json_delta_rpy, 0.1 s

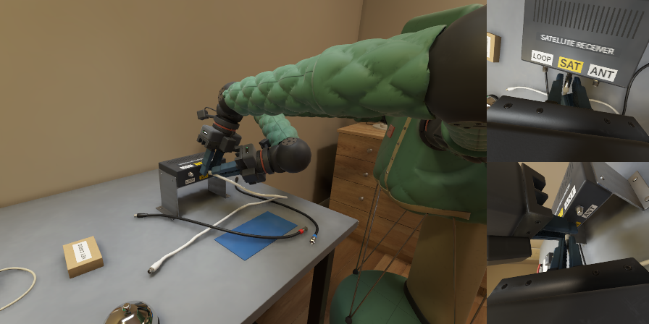R 729 321 127, 95 -9 -31, -31 -52 -80, 6. L 759 307 125, 35 8 -93, -59 -76 -28, 19. Camera 582 975 383, 11 -94 -32, -99 -12 2

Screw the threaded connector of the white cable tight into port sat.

{"right": {"position": {"x": 0.4, "y": -0.3, "z": 0.0}, "grip": 0.00}, "left": {"position": {"x": 0.2, "y": 0.7, "z": -0.8}, "rotation": {"roll": -6.5, "pitch": 5.0, "yaw": -0.3}}}
